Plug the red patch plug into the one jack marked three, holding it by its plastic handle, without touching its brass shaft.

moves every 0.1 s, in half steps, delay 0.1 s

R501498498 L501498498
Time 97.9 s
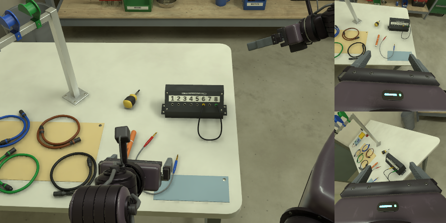C546 R555672473423554534559539570110e662671414 L478677380511563577599498488110e473657257

R486506497
R462520495
R440532492501502503500
R423540490502506505500
R418542487500514512500
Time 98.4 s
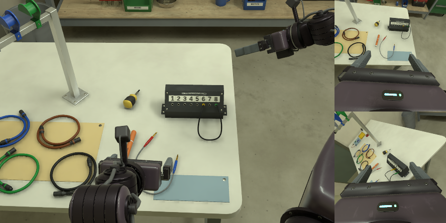C546 R542679472423553536560540569110e660669419 L478677380511563577599498488110e473657257

R419542485500522521460
R423542483496528520460
R426544480492532514460e438560505
R427548478490532501460e417570507
R429552472488530489464e396566511
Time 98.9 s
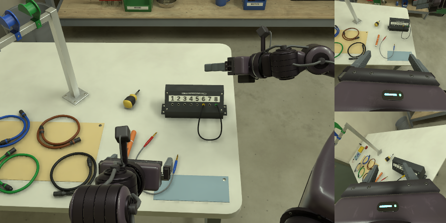C546 R521692468429547553571550550070e646682421 L479677380511563577599498488110e473657257

R430552469489526478500
R432552465490520472500
R434550462494518469500
R438550459498518470500
R441550458500520470500
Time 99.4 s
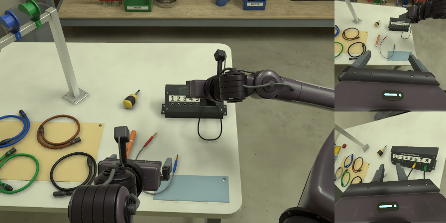C546 R502707459456566562590532530034e615688428 L478677380511563577599498488110e473657257

R442552459503520470500
R441552461506522472500
R442552464509524475500
R443552467512526479500
R446554470514526483500
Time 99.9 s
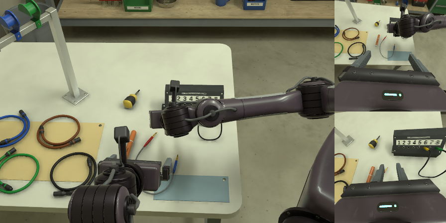C546 R485722449489568573599506509034e580682427 L478677380511563577599498488110e473657257

R453552477516528488500
R463546484515530493500
R474538490514524496500
R483528493509512500500
R493518496504506502500
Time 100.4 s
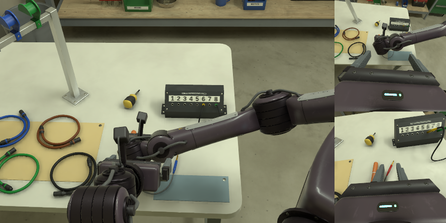C546 R475733445512557581599500486034e556676410 L478677380511563577599498488110e473657257

R498510499
hold
L503500499
hold
hold
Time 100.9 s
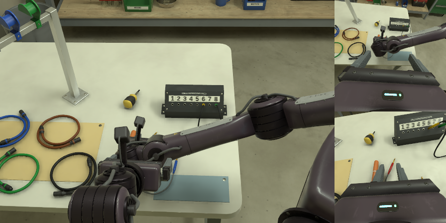C546 R474735445512557581599500485034e554676408 L478677380511563577599498488110e473657257

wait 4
R507496499
hold
hold
hold
R503508506
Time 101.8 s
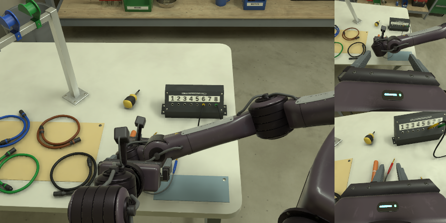C546 R475735445512557581599500485034e555676409 L478677380511563577599498488110e473657257

R506520515
R507526517501500498500
R507526517
R507518513
R506512510
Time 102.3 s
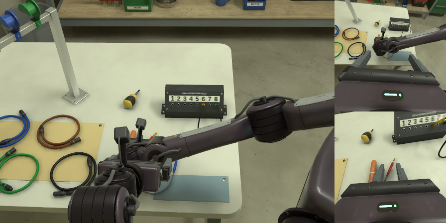C546 R475741449513556582599499485034e553676405 L478677380511563577599498488110e473657257

R504506505
hold
R504498500
R504498500499500502466
hold
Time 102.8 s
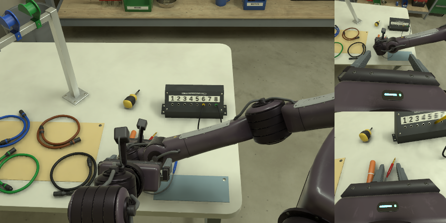C546 R475742450512557581599500485034e552676405 L478677380511563577599498488110e473657257

R504498500500500500500
hold
hold
hold
hold
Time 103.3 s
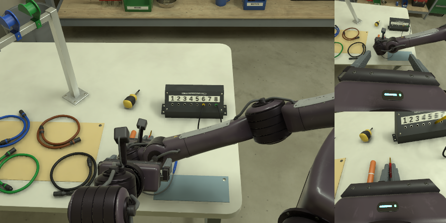C546 R475742450512557581599500485007e552675405 L478677380511563577599498488110e473657257

hold
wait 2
R511482501490500501500
R516464504480498503500
R522448510471498502500
R530440512467496502500
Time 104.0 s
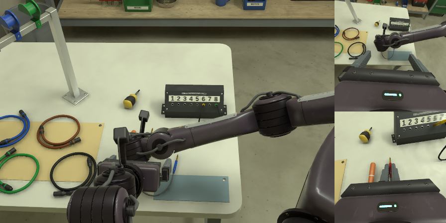C546 R478736450511567573599499487007e560678414 L478677380511563577599498488110e473657257

R542438519466496504500
R555444525466498504500
R564456528466498504500
R570468531466496504500
R569478536466496504500
